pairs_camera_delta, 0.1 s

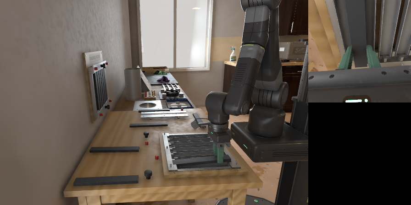R 251 213 758, 9 95 29, -4 -29 96, 29. Base. Camera 464, -3 -96 -29

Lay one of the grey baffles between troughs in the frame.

position x=+1 y=+6 z=+1 rotation rx=-0.1 ry=-0.7 rz=+2.1 grip=-29 | base forward=+0 left=+0 turn_left=+0.0
